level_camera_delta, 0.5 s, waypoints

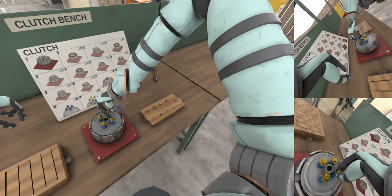R -146 422 330, 0 100 0, -96 0 28, 6, tips 13 29 104, 20 45 105, 6 49 106. L -364 328 210, 1 100 0, -39 1 -92, 5, tips 13 -27 105, 13 -52 106, 6 -37 62. Base. Head -29 41. Camera 549, 3 71 70, 100 -5 0

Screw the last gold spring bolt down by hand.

R500500502500626500494t503516495i498493497m499490495 L499500500500500500501t500500500i500500500m500500500 B500500500
